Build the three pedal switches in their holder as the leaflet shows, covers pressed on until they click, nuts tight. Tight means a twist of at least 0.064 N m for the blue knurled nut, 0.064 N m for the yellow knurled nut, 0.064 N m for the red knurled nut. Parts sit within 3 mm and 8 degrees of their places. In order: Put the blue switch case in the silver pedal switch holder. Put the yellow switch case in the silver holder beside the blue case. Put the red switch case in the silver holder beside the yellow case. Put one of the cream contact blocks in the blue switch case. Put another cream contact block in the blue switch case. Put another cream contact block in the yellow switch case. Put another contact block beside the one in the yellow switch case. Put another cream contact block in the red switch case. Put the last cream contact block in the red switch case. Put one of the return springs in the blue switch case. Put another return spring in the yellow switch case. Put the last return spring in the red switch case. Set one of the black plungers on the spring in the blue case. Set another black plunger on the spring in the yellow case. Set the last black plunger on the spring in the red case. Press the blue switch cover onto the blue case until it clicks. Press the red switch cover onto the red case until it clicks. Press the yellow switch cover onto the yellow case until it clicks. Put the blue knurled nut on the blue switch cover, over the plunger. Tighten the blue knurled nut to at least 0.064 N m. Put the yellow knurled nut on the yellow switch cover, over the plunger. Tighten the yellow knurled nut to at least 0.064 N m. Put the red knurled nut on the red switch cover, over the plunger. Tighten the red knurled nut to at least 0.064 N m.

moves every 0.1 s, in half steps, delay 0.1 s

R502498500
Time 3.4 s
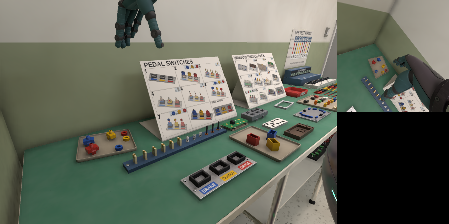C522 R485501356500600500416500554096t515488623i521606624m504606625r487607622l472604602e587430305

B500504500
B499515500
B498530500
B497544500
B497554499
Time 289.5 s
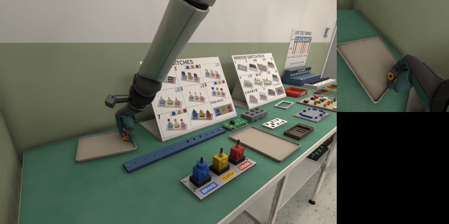C522 R465579388500600500429500571018t515524625i515570625m506544574r490540566l479539560e526461328

Rt500506500i500496500
hold
Rt500506500i500495500
Rt500506500i500495500
Rt500505500i500495500
Rt500503500i500499500
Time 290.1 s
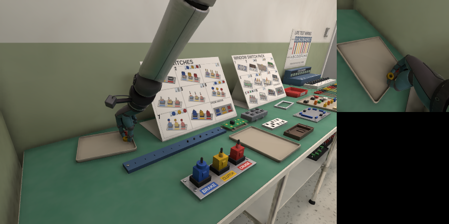C522 R465579388500600500429500571010t515529625i515565625m506544574r490540566l479539560e526461328

Rt501505498i501496499r500500499
Rt501509497i501492497m500500497r500500497l500501498
R502496498t501512496i502488496l501500497
R502476498m500500497r500500497l501501497
R504450498m500500497r500500497l501501497
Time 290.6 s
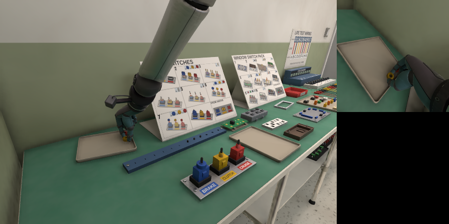C522 R465579388500600500429500571007t515531624i516564625m506544572r490540564l479539557e526461328

R512418494m500500497r500500497
R524398487i501489497m500500497r500500497l500500498
R545402474m500500497r500500497l500500498
R567420461
R590450448498502500500m500500497r500501497l500501498
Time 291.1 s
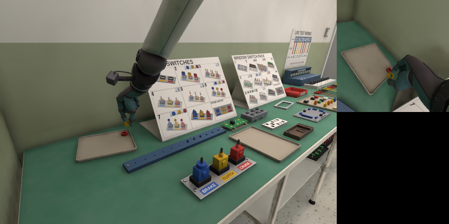C522 R469562385500600501429499571007t515532624i515564625m506544568r490540559l479540554e530448322

R608474440498504500500
R619492433m500500497l500501498
R621498429500502498500
R621498429500502498500m500501498r500501499e612466500
R621498429500504500500e616472497
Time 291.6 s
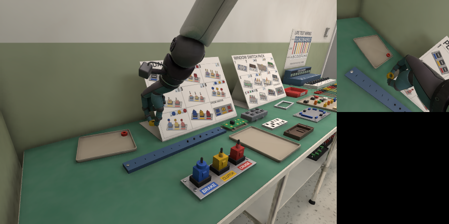C522 R493557372500600500431500572007t515532624i515564625m506544564r490541557l478541551e550434320

R623500429e620478493
R621500429498504500500r499501499e618482487
R621500429e615486479
R619498431e613488474
R612500436500502500500e607492470
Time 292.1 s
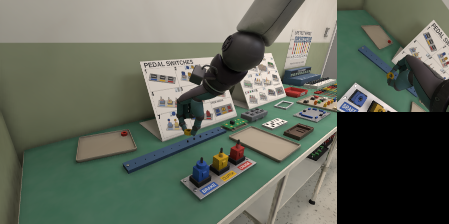C522 R519557357500600500433500574008t515532624i515564625m506545563r490542556l478541551e575429318

R598502442e595496470
R572512455500502500500e571506483
R547518472e546514498
R523516485e524514505
Re510508504
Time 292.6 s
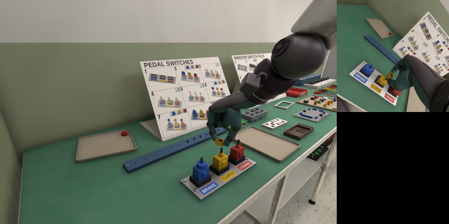C522 R536559347500600500434499575008t515532624i515564625m506545563r489543556l478542551e594429314

hold
R500500498
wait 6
R502500498
R504502498
R502508498498502500500
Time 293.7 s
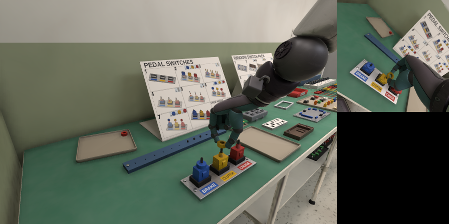C522 R537560347500600500434500575008t515532624i515564625m506545563r489543556l478542551e595430314

R502512498
R500514498
R500512498
R500512500
R500512500
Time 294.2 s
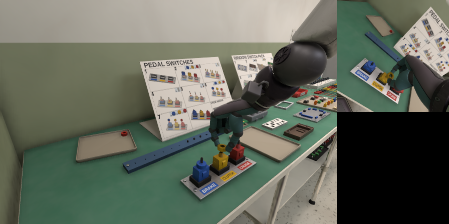C522 R537562346500600499434501575008t515532624i515564625m506545563r489543556l478542551e595432316

R500512500
R500512498
R502514498
R502512498
hold
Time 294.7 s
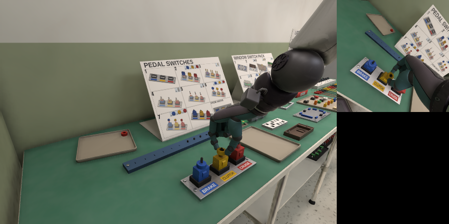C522 R537565347500600499434501575008t515532624i515564625m506545563r489543556l478542551e596434319

hold
R500500498
hold
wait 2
Rt501510498i502490498
Rt500502499i500498499m500500501r500500501l500500501
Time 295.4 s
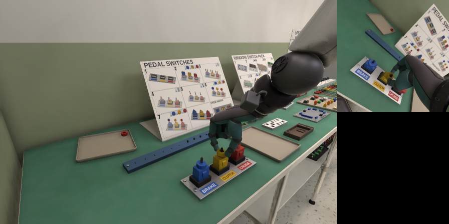C522 R537566347500600499434500575008t515531624i516564625m506545563r489543556l478542551e596435320

Rt500495500i500505500m500500502r500499502l500499502
Rt498496500i502504500m500500503r500499503
Rt492498500i507502500m500500503l501499502
Rt487503500i512497500m500500503r500500502l501500502
Rt486507500i512494500
Rt492508500i508493500r500500501
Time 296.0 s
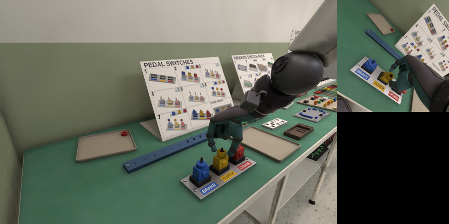C522 R537566347500600499434500575011t505529624i525566625m506545567r490541559l478540554e596435320

Rt500509500i501492499m500500501r500500501l500500501
Rt507510499i496490498
Rt508510498i494490497m500500501r500500501
Rt509506499i496493498
Ri496494498m500500501l501500501
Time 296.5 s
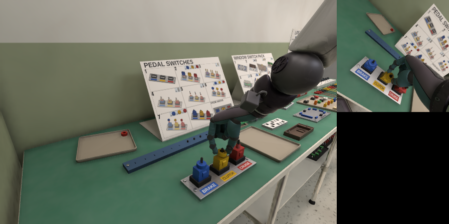C522 R537566347500600499434500575000t502538624i527559625m506545568r490542561l478541555e596435320

Rt509505499i495494497
Rt510505498i494494497
Rt511506498i494493497r500500501
Rt511507497i494493497
Rt511509497i495492497
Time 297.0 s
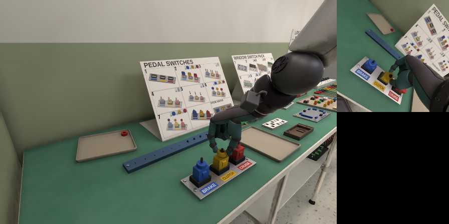C522 R537566347500600499434500575006t508533625i521562625m506545569r490542562l479541556e596435320

hold
Rt507511497i498491498m500500501
Rt502499499i498502500
Rt501496500i499505500
Rt499495500
